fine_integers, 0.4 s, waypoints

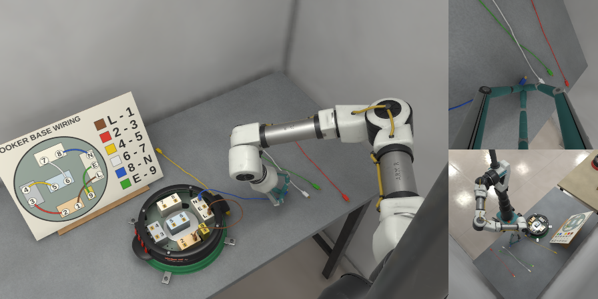R 490 -335 35, 1 -53 -85, -86 -43 27, 0, tips 0 -7 198, 6 3 198, -5 3 198. Base. Camera -43 218 1127, 54 -34 -77, -52 -85 1
49012,-33527,3462,22866,-13002,3817,28,0,-686,19803,605,303,19777,-508,317,19786,0,0,0

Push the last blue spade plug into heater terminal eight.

49003,-33462,3402,23024,-12821,3859,751,0,-1038,19991,888,495,19976,-880,499,19986,-6,5,-1
